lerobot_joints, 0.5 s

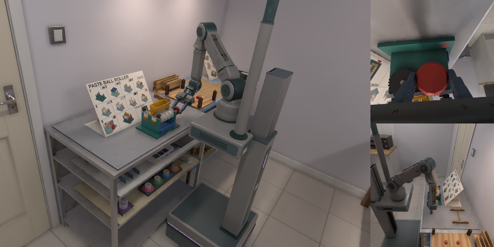R joints 21 47 -5 128 64 59 4, 396 23 102, 0 81 -59, -100 0 0, 54. Torso joints 595. Base. Camera -425 1211 804, 46 -74 -48, -81 -58 12
{"j1.pos": 20.9, "j2.pos": 46.8, "j3.pos": -4.7, "j4.pos": 128.3, "j5.pos": 64.0, "j6.pos": 59.2, "j7.pos": 3.7, "grip.pos": 49, "t1.pos": 594.8, "forward.pos": 0.0, "left.pos": 0.0, "turn_left.pos": 0.0}

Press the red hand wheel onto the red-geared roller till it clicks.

{"j1.pos": 20.4, "j2.pos": 46.6, "j3.pos": -4.1, "j4.pos": 128.8, "j5.pos": 64.9, "j6.pos": 58.5, "j7.pos": 3.6, "grip.pos": 40, "t1.pos": 594.7, "forward.pos": 0.0, "left.pos": 0.0, "turn_left.pos": -0.2}
